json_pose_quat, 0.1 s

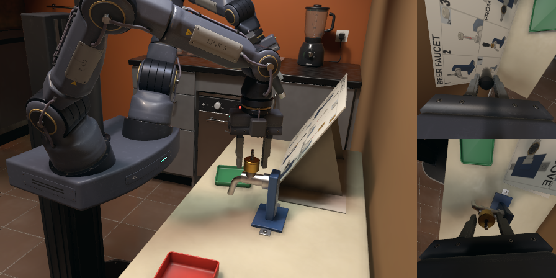R 494 -57 136, 0 0 -100, 86 51 0, 46. L 417 302 253, 50 15 -85, -82 -23 -52, 30. Base. Camera 753 -802 491, -42 83 -36, 89 46 3
{"right": {"position": [0.494, -0.057, 0.136], "rotation": [0.001, -0.495, -0.869, 0.000], "gripper": 0.046}, "left": {"position": [0.417, 0.302, 0.253], "rotation": [0.218, -0.769, 0.579, -0.162], "gripper": 0.030}, "base": [0.000, 0.000, 0.000]}

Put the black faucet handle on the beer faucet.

{"right": {"position": [0.493, -0.056, 0.135], "rotation": [0.001, -0.259, -0.966, 0.001]}, "left": {"gripper": 0.022}}
